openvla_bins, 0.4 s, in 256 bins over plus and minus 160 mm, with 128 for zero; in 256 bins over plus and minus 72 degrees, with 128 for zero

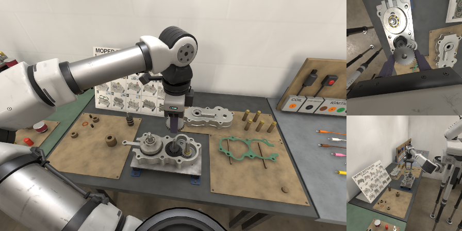R 6 18 480, -1 71 71, 11 -70 70, 54. Base. Camera 1388, 0 -70 -71

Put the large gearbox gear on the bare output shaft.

155 159 140 128 128 128 102 128 128 128
